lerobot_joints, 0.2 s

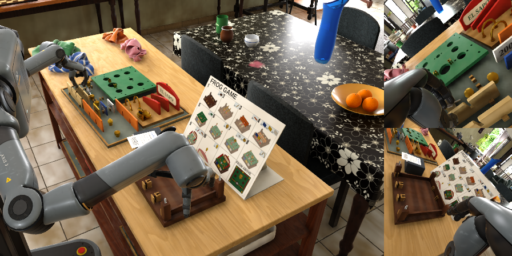R joints 14 61 6 94 91 -86 -47, 536 -427 242, -1 1 -100, 56 83 0, 96, tips 17 -13 122, 29 106 123, 6 107 125, -18 107 121. L joints -33 22 39 115 47 -66 -14, 271 597 85, -3 -1 -100, -95 -30 3, 17, tips 17 -31 123, 25 -63 124, 6 -64 124, -13 -41 67. Torso joints 727. Base. Camera 326 -1125 983, 23 78 -58, 96 -29 -1
{"right_j1.pos": 14.1, "right_j2.pos": 61.3, "right_j3.pos": 5.8, "right_j4.pos": 94.0, "right_j5.pos": 90.7, "right_j6.pos": -86.1, "right_j7.pos": -46.7, "right_grip.pos": 100, "right_thumb_x.pos": 16.9, "right_thumb_y.pos": -12.7, "right_thumb_z.pos": 121.9, "right_index_x.pos": 29.1, "right_index_y.pos": 106.0, "right_index_z.pos": 123.5, "right_middle_x.pos": 5.6, "right_middle_y.pos": 107.0, "right_middle_z.pos": 124.6, "right_ring_x.pos": -18.0, "right_ring_y.pos": 106.9, "right_ring_z.pos": 121.1, "left_j1.pos": -33.2, "left_j2.pos": 22.3, "left_j3.pos": 39.4, "left_j4.pos": 115.2, "left_j5.pos": 46.6, "left_j6.pos": -65.8, "left_j7.pos": -14.2, "left_grip.pos": 17, "left_thumb_x.pos": 17.2, "left_thumb_y.pos": -30.5, "left_thumb_z.pos": 123.2, "left_index_x.pos": 25.0, "left_index_y.pos": -63.4, "left_index_z.pos": 124.4, "left_middle_x.pos": 5.6, "left_middle_y.pos": -63.8, "left_middle_z.pos": 124.2, "left_ring_x.pos": -13.1, "left_ring_y.pos": -40.8, "left_ring_z.pos": 66.8, "t1.pos": 727.1, "forward.pos": 0.0, "left.pos": 0.0, "turn_left.pos": 0.0}

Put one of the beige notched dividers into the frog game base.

{"right_j1.pos": 14.0, "right_j2.pos": 61.3, "right_j3.pos": 5.8, "right_j4.pos": 94.0, "right_j5.pos": 90.7, "right_j6.pos": -86.1, "right_j7.pos": -46.7, "right_grip.pos": 100, "right_thumb_x.pos": 16.8, "right_thumb_y.pos": -12.7, "right_thumb_z.pos": 121.9, "right_index_x.pos": 29.1, "right_index_y.pos": 105.9, "right_index_z.pos": 123.5, "right_middle_x.pos": 5.6, "right_middle_y.pos": 107.0, "right_middle_z.pos": 124.6, "right_ring_x.pos": -18.0, "right_ring_y.pos": 106.8, "right_ring_z.pos": 121.1, "left_j1.pos": -32.8, "left_j2.pos": 21.5, "left_j3.pos": 38.1, "left_j4.pos": 113.5, "left_j5.pos": 45.7, "left_j6.pos": -63.8, "left_j7.pos": -15.3, "left_grip.pos": 17, "left_thumb_x.pos": 17.0, "left_thumb_y.pos": -30.7, "left_thumb_z.pos": 122.7, "left_index_x.pos": 24.8, "left_index_y.pos": -63.7, "left_index_z.pos": 124.4, "left_middle_x.pos": 5.6, "left_middle_y.pos": -63.2, "left_middle_z.pos": 123.6, "left_ring_x.pos": -13.1, "left_ring_y.pos": -40.8, "left_ring_z.pos": 66.9, "t1.pos": 727.1, "forward.pos": 0.0, "left.pos": 0.0, "turn_left.pos": 0.0}
